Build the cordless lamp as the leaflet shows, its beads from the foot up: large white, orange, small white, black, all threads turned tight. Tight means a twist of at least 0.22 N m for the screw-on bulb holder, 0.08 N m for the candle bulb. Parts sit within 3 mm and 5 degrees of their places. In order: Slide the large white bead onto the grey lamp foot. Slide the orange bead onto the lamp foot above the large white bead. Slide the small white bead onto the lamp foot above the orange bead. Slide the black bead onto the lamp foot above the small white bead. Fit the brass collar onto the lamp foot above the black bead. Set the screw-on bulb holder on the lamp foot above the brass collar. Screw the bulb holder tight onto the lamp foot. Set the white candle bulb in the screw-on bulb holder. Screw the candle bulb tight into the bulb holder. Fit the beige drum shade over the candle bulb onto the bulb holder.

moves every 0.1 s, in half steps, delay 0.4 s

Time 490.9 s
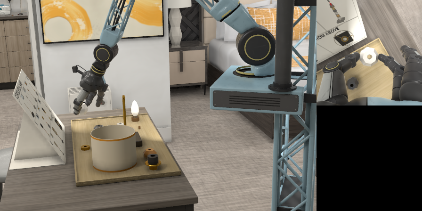C516 R416640757456586524538495592050t500462676i530594676m500535678r470594676e500483713

R501454499e500454500
R500456500e500456500
R500456500e501456499
R500456500e500458500
R500454500e501456499
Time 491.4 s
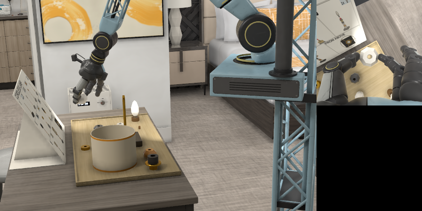C516 R416629757456586523538495592050t500462676i530594676m500535678r470594676e500471713

R500456500e500456500
R501456501e500456500
R501458501e500458500
R500460500e500458500
R501458499e500458500
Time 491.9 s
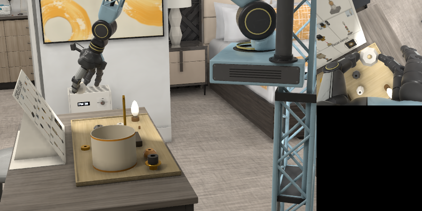C516 R416617757456587523538495592050t500462676i530594676m500535678r470594676e500460712

R500454500e501454499
R500454500e501454499
R500456500e500456500
R500458500e500456500
R500454500e501456501
